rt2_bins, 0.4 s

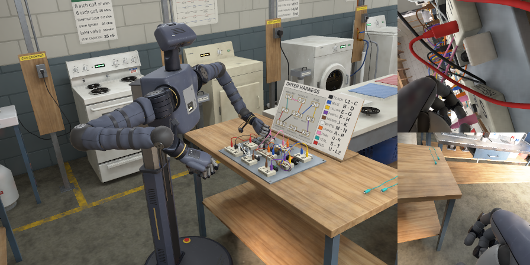R 319 -431 272, -6 34 -94, 98 17 0, 13, tips 17 27 107, 17 67 108, 7 43 74, -10 40 66, -21 40 59. L 422 460 43, 88 13 -45, -15 99 0, 0, tips 18 -35 106, 19 -56 108, 7 -45 63, -10 -43 56, -23 -42 50. Base. Camera 702 -1415 865, -34 86 -38, 94 33 -8

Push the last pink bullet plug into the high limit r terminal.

0 128 128 128 128 128 128 220 128 128 128 128 128 128 128 128 128 128 128 128 128 128 128 128 128 124 128 129 128 253 129 122 123 130 134 122 128 128 128 128 128 128 128 128 128 128 128 128
